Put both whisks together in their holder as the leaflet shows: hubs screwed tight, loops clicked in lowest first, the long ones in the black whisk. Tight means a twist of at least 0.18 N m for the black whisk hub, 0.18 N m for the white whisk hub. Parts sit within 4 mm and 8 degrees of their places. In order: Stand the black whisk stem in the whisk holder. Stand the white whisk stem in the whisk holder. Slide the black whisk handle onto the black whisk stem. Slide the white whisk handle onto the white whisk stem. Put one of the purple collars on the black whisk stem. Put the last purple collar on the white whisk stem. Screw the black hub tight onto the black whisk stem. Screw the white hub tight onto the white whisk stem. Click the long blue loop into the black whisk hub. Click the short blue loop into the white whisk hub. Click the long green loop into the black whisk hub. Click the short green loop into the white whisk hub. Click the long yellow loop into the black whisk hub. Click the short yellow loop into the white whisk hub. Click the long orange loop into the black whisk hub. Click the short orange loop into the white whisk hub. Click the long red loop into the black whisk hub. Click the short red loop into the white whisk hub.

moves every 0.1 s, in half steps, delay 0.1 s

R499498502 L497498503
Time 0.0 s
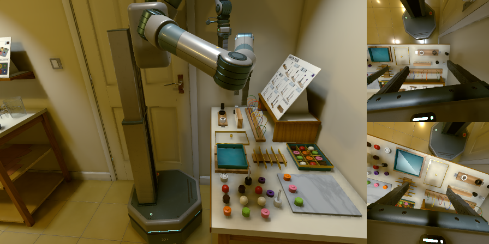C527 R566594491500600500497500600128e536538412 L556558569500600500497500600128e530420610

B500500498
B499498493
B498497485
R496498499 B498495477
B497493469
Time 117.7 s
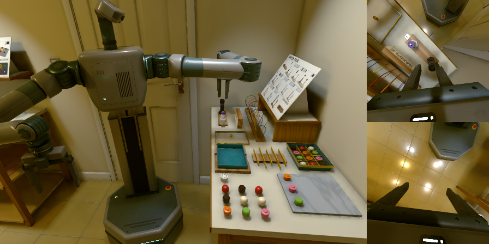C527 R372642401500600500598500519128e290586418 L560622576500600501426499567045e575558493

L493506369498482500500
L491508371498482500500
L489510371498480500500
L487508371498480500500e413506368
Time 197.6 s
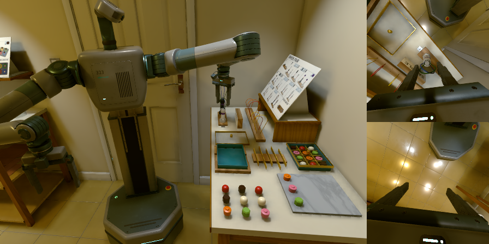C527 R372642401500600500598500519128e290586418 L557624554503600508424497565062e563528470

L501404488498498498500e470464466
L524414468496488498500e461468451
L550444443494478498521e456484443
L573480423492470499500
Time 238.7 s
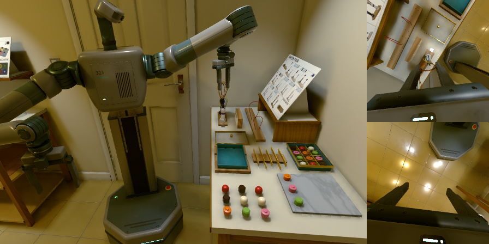C527 R372642401500600500598500519128e290586418 L557602555503600494415500447052e559507479

L498588502502498498500
L498564502
L498532502
hold
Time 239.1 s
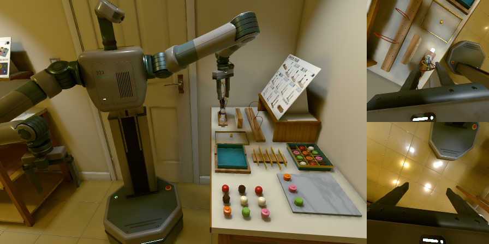C527 R372642401500600500598500519128e290586418 L557616555504600495416501446052e563512483

hold
hold
hold
L500504502500502500500
L500508502
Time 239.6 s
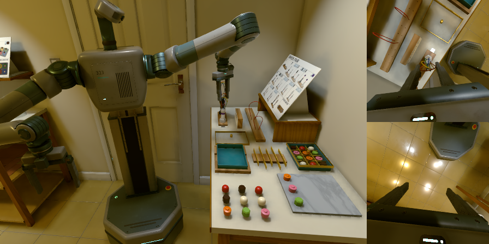C527 R372642401500600500598500519128e290586418 L557617555504600495416501446052e563512483

L500514502
L498514502
L498512502
hold
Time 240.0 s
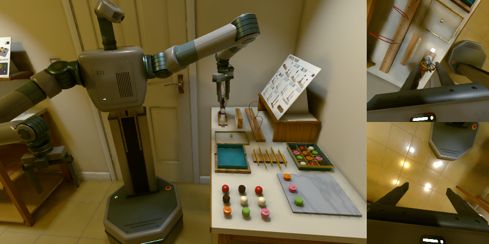C527 R372642401500600500598500519128e290586418 L557619555504600495415501447052e564513484

hold
hold
L498506502
L498516502
L498522502
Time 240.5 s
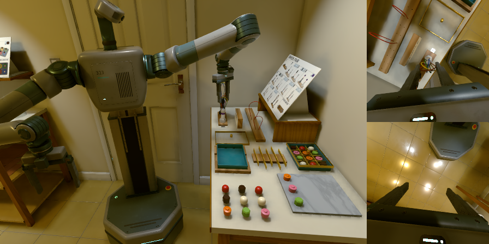C527 R372642401500600500598500519128e290586418 L557620555504600495415501447052e564513484

L498522502
L498520500
L498518500
L500506500
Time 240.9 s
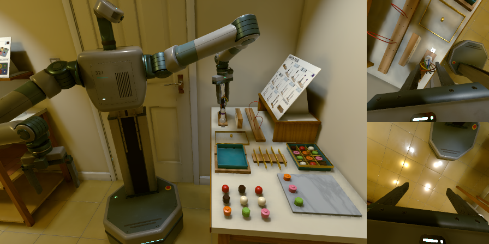C527 R372642401500600500598500519128e290586418 L557622555505600496415502447052e565514485

L500494502
L500486502
L500480502
L498482500
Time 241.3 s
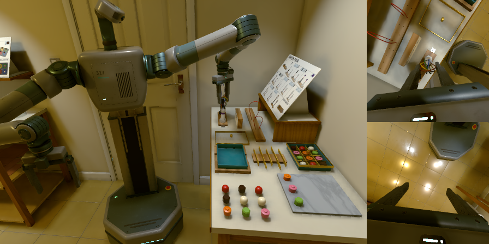C527 R373642401500600500598500519128e290586418 L557621555504600496415501447052e565514485

hold
hold
hold
L500508502
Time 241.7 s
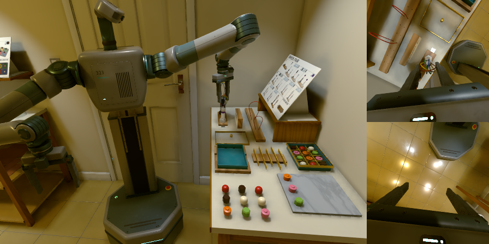C527 R372642401500600500598500519128e290586418 L557620555504600496415501447052e564513484

L498516502
L498514502
L498506502500500498510
hold
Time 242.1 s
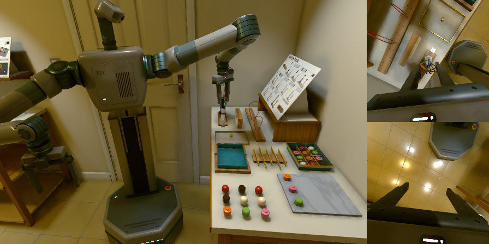C527 R372642401500600500598500519128e290586418 L557622555504600496415501447052e565514485

hold
hold
L498496502
L498478502
L498452504
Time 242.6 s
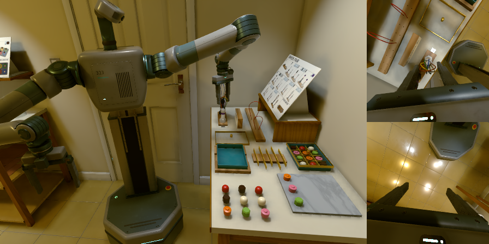C527 R372642401500600500598500519128e290586418 L557622555505600496415502447062e565514485

L498418504500502500500
L506398504500504500500
L536412500502516500500
L570444499504530498521
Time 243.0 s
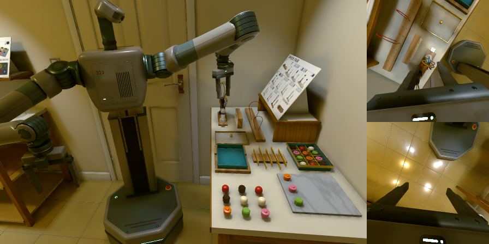C527 R372642401500600500598500519128e290586418 L558611555505600496415502448062e562510481

L596482496504540498500
L609504495504544496500
L609520495504544496500
L609528495506544494500
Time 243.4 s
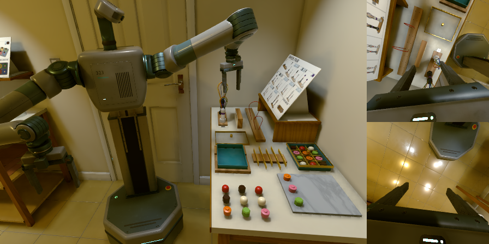C527 R372642401500600500598500519128e290586418 L572604554504600497406503466083e559509478

L607540493505544492500
L609550493505544492500
L609558493505544492500
L605562493503540492500e524528528
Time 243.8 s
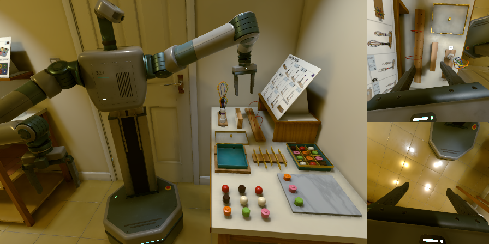C527 R372642401500600500598500519128e290586418 L591611553507600499400506492083e562513479

L575564495502528494500
L540564499
L514562501500504496500
L504560502
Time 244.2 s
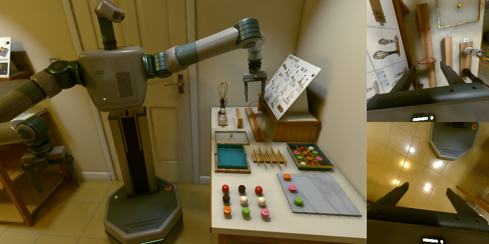C527 R373642401500600500598500519128e290586418 L606622552509600499401509512083e566518484

L502552502
L502542502
L500526502
hold
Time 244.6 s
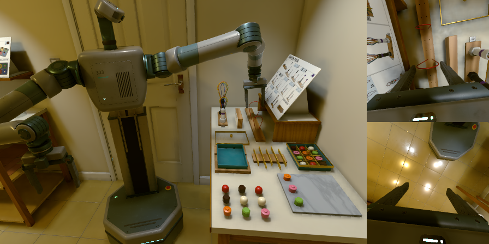C527 R372642401500600500598500519128e290586418 L607632552510600499401510512083e569522487

hold
hold
L497496492
L495496486500500500460
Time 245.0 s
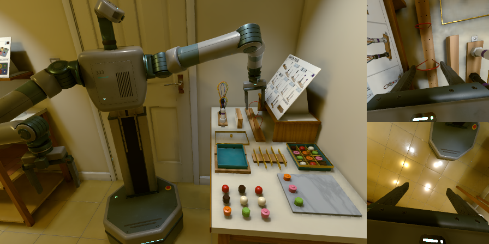C527 R372642401500600500598500519128e290586418 L607633552510599499401510512083e569523487

L495496486500500500460
L496496494500500500460
L496496500500500500490
L496496502500500500490
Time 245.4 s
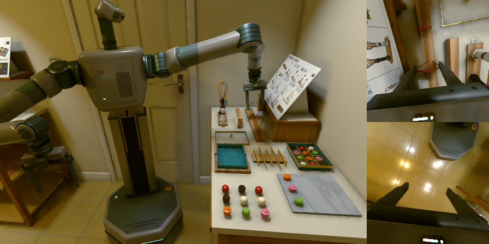C527 R372642401500600500598500519128e290586418 L606633550510599499401510512073e568522485

L496496502500500500490
hold
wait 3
L496474500
L496448498
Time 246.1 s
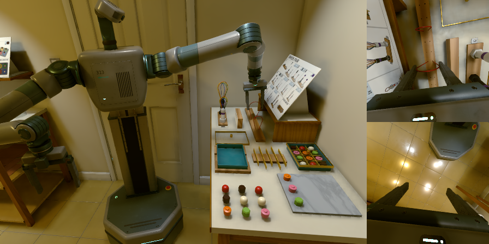C527 R372642401500600500598500519128e290586418 L606633550510599499401510512073e568522485

L496410498e479462481
L494386502
L485376511498492500500
L475378520498482500500
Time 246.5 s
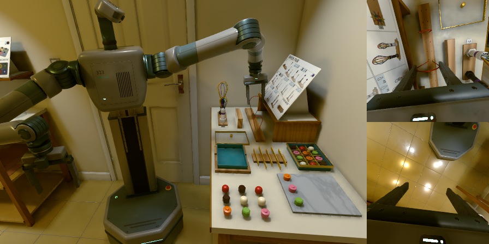C527 R372642401500600500598500519128e290586418 L606621549510599499401510512073e565517482

L462392532498470502500
L451406541498462502500
L443416546496456502500
L441422546496454500500
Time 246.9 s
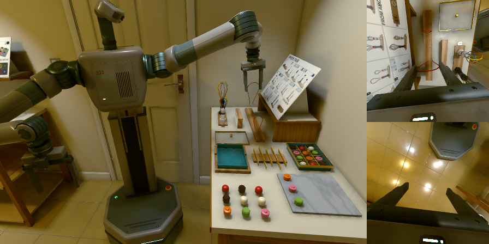C527 R372642401500600500598500519128e290586418 L601602554510599500401510497073e561510480

L441424546496456500500
L441426546498456500500e493478512
L441426546498456500500
L441428546498456500500
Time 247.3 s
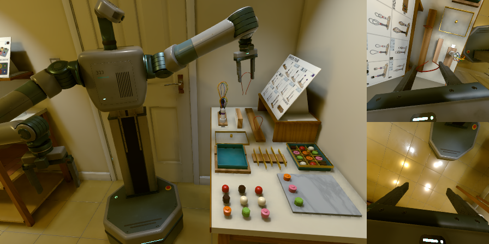C527 R372642401500600500598500519128e290586418 L591588562511599501405510470073e560507482

L441430546498456500500
L441436546498456500500
L441448546498454498500
L441460546498454498500
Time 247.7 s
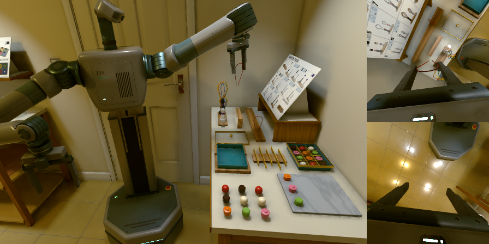C527 R372642401500600500598500519128e290586418 L581576569511599502417510446073e560504485

L441472546498456498500
L441480546498456500500
L441490548498456500500
L443496546498456498500
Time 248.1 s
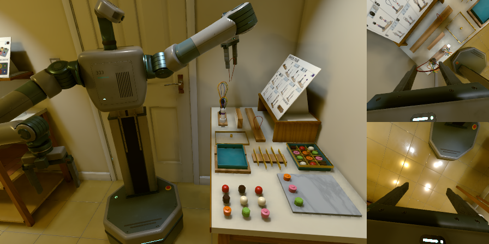C527 R372642401500600500598500519128e290586418 L571570577512599504435511425073e562503490

L451500541500464498500
L462502532500472498500
L475500518500484500500
hold
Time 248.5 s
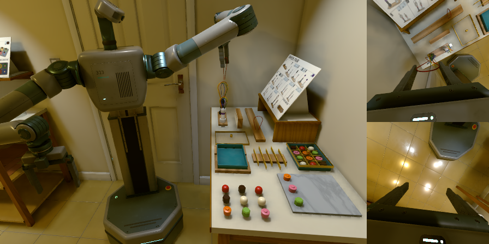C527 R372642401500600500598500519128e290586418 L563570584512599506454511412073e565505497

hold
hold
L498526502
L498554504
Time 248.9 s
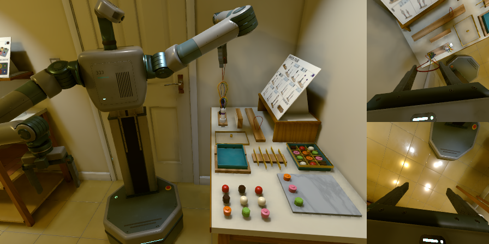C527 R372642401500600500598500519128e290586418 L561570585511599506456510411073e565506497

L496588504498500498500
L496608504
L496622502498498496500
L496620502
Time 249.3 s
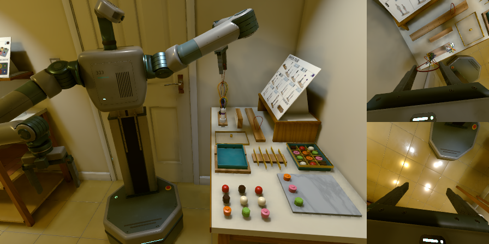C527 R372642401500600500598500519128e290586418 L561583585512599505456510411073e567509499

L494598502
L496566502
L496534502
hold
